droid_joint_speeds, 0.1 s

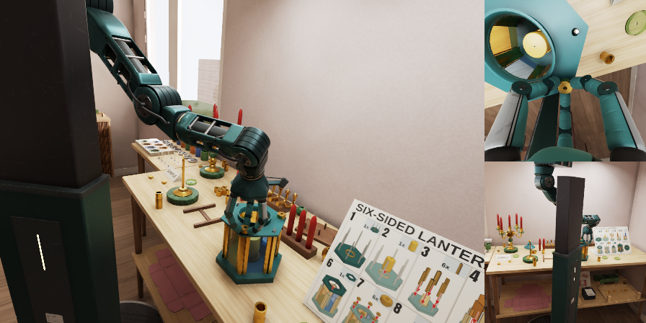R joints 115 42 45 37 -99 74, -68 -472 173, -2 1 -100, -99 12 2, 19, tips 0 -18 152, 15 9 151, -15 9 152. Torso joints 832. Base. Camera -634 -473 544, 94 4 -33, 8 -99 9

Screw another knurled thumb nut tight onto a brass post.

[-0.02, -0.67, 1.23, -0.08, 0.96, 1.97, 0.97, 0.000, -0.010, 0.001, 0.018, -0.001, 0.008, 0.000, 0.000, 0.000, 0.000, 0.000, 0.000, 0.00]
